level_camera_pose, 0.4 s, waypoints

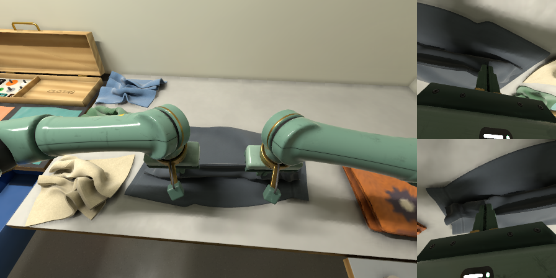R 139 444 279, 1 96 29, -100 1 2, 3. L -74 434 281, 1 96 28, -100 0 3, 2. Base. Head 6 49. Camera 1306, 0 75 66, 100 0 0
R535611320501596529400501502003 L481609320501596528400500503002 B500500500 E500500

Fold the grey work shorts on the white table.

R535613315502586552400501502002 L481611315501586551400500503001
